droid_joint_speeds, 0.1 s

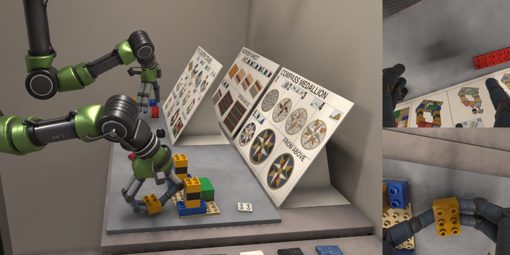R joints 11 -5 110 22 -72 145, 486 -257 22, 0 0 -100, -92 -40 0, 25, tips 0 -21 127, 12 21 130, -12 22 130. L joints 11 -7 124 -34 -94 -128, 413 350 89, 0 0 -100, 29 96 0, 126, tips 0 72 146, 12 -71 147, -12 -71 147. Torso joints 646. Base. Camera 568 -1005 495, 0 94 -34, 100 1 3

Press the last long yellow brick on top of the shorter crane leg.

[-0.02, 0.15, 0.47, -0.22, -0.48, 0.48, 0.92, 0.000, 0.000, 0.000, 0.000, 0.000, 0.000, 0.000, 0.000, 0.000, 0.18, 0.00, 0.01, 0.00, -0.01, -0.02, 0.17, 0.000, -0.014, 0.002, 0.000, 0.019, 0.002, 0.000, 0.019, 0.002, 0.000, 0.000, 0.000, 0.00]
